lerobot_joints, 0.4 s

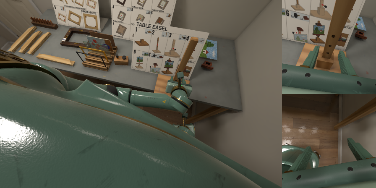R joints -3 21 -50 94 2 -75 49, 297 -145 763, 46 -10 -88, 46 -82 33, 92. L joints 25 4 -68 91 -2 -106 -64, 454 13 959, 82 21 -52, 26 -97 1, 49. Torso joints 468. Base. Head 30 66. Camera 81 29 1482, 35 20 -91, 50 -87 0
{"right_j1.pos": -3.0, "right_j2.pos": 20.8, "right_j3.pos": -50.5, "right_j4.pos": 94.4, "right_j5.pos": 2.4, "right_j6.pos": -75.3, "right_j7.pos": 48.9, "right_grip.pos": 84, "left_j1.pos": 25.3, "left_j2.pos": 3.7, "left_j3.pos": -68.3, "left_j4.pos": 90.8, "left_j5.pos": -1.6, "left_j6.pos": -105.9, "left_j7.pos": -64.3, "left_grip.pos": 45, "t1.pos": 468.5, "forward.pos": 0.0, "left.pos": 0.0, "turn_left.pos": 0.0, "pan.pos": 29.7, "tilt.pos": 66.2}

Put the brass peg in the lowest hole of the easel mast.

{"right_j1.pos": -3.1, "right_j2.pos": 20.9, "right_j3.pos": -50.4, "right_j4.pos": 94.7, "right_j5.pos": 2.4, "right_j6.pos": -75.5, "right_j7.pos": 48.9, "right_grip.pos": 84, "left_j1.pos": 18.3, "left_j2.pos": 13.9, "left_j3.pos": -60.1, "left_j4.pos": 107.2, "left_j5.pos": 5.9, "left_j6.pos": -108.9, "left_j7.pos": -62.6, "left_grip.pos": 45, "t1.pos": 467.7, "forward.pos": 0.0, "left.pos": 0.0, "turn_left.pos": 0.0, "pan.pos": 29.7, "tilt.pos": 66.2}
